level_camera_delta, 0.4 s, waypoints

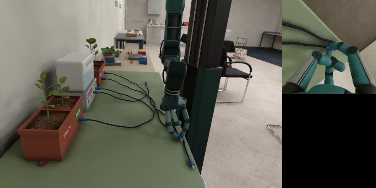R 157 413 644, 17 86 -48, 28 -51 -82, 22, tips 0 29 106, 14 8 154, -11 7 153. Base. Camera 434, 2 37 93, 100 -5 0

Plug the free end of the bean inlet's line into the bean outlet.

R500472500501500501488t500500500i486492493m503498498 B500500500
